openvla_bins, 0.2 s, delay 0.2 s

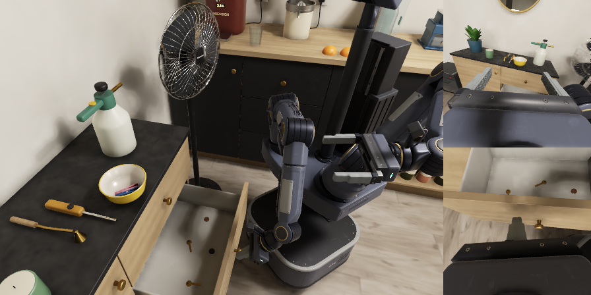R 65 388 1001, -64 55 53, 9 -64 76, 0. L 258 22 643, -99 1 11, 7 -68 73, 110. Camera 1110, 0 -77 -64

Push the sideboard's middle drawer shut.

122 127 129 128 128 128 1 128 128 128 128 128 128 255
